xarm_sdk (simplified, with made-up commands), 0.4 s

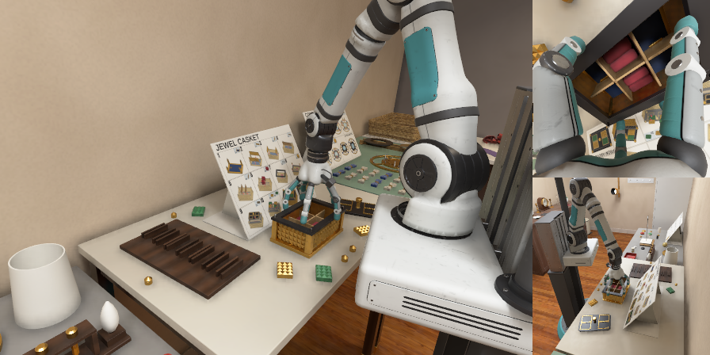R 352 -245 86, 1 0 -100, 96 -27 1, 143, tips 0 -84 146, 100 -33 140, 46 62 148, -46 62 147, -89 -29 145. Base. Camera 144 663 518, 35 -87 -35, -92 -38 5
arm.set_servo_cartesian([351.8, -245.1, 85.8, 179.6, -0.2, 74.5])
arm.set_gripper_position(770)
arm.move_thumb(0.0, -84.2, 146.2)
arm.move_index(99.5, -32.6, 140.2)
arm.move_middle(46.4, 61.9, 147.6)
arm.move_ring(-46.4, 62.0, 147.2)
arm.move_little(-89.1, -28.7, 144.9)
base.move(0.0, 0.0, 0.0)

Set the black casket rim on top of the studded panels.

arm.set_servo_cartesian([351.7, -245.4, 85.7, 179.6, -0.2, 74.5])
arm.set_gripper_position(828)
arm.move_thumb(0.0, -89.9, 145.8)
arm.move_index(101.6, -33.1, 138.8)
arm.move_middle(50.3, 67.2, 147.5)
arm.move_ring(-50.4, 67.6, 147.2)
arm.move_little(-93.2, -30.2, 142.9)
base.move(0.0, -0.2, 0.0)
